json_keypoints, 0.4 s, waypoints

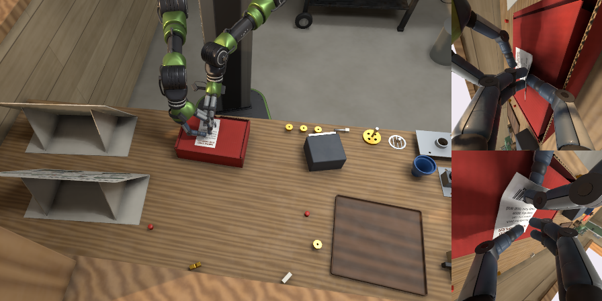R 563 -184 113, 30 57 -77, -16 82 55, 9, tips 0 -13 145, 12 12 147, -12 13 147. L 507 -164 103, 81 -30 -50, -47 17 -87, 0, tips 0 7 144, 12 -7 146, -12 -6 146. Base. Camera 1211 -173 1057, -51 4 -86, 16 99 -4
{"right": {"points": [527.0, -252.4, 205.3, 565.7, -196.0, 105.6, 561.1, -172.5, 121.3], "thumb": [0.0, -13.3, 145.4], "index": [11.5, 12.3, 146.6], "middle": [-11.5, 12.7, 146.6]}, "left": {"points": [409.6, -128.0, 162.5, 502.4, -162.6, 93.9, 511.7, -166.1, 111.3], "thumb": [0.0, 6.6, 144.2], "index": [11.5, -6.7, 145.9], "middle": [-11.5, -6.5, 146.0]}, "base": [0.0, 0.0, 0.000]}

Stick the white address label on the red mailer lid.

{"right": {"points": [525.8, -245.2, 182.0, 564.6, -188.9, 82.4, 560.0, -165.1, 98.3], "thumb": [0.0, -13.9, 146.1], "index": [11.5, 12.2, 146.9], "middle": [-11.5, 13.0, 146.7]}, "left": {"points": [409.6, -128.1, 162.5, 502.2, -162.6, 93.7, 511.8, -166.2, 111.5], "thumb": [0.0, 0.5, 141.2], "index": [11.5, -1.1, 143.3], "middle": [-11.5, -0.5, 143.4]}, "base": [0.1, 0.0, 0.000]}
